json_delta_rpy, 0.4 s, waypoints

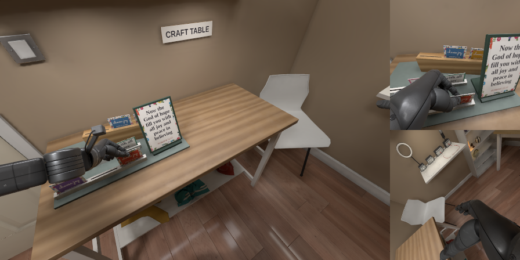R 428 -315 352, 84 25 -47, 4 -91 -42, 96, tips 15 -12 123, 21 106 124, 4 106 125, -13 107 122, -28 104 102. L 424 364 86, 45 -42 -79, -63 -77 5, 0, tips 15 -40 124, 17 -51 125, 6 -44 70, -10 -41 61, -21 -40 56. Base. Camera 118 20 537, 72 18 -67, 22 -98 -2

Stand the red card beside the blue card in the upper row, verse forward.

{"right": {"position": {"x": -0.3, "y": -0.1, "z": 0.1}, "rotation": {"roll": 0.0, "pitch": 0.1, "yaw": 0.0}}, "left": {"position": {"x": -0.6, "y": 0.4, "z": 12.5}, "rotation": {"roll": 0.4, "pitch": 0.0, "yaw": -0.4}, "thumb": {"thumb_x": 1.1, "thumb_y": -11.7, "thumb_z": -3.9}, "index": {"index_x": 1.9, "index_y": 11.2, "index_z": -4.4}, "middle": {"middle_x": 0.0, "middle_y": 0.0, "middle_z": -4.9}, "ring": {"ring_x": 0.1, "ring_y": -1.1, "ring_z": -4.5}, "little": {"little_x": 0.4, "little_y": -0.7, "little_z": -3.5}}, "base": {"forward": -0.1, "left": -0.1, "turn_left": 0.0}}
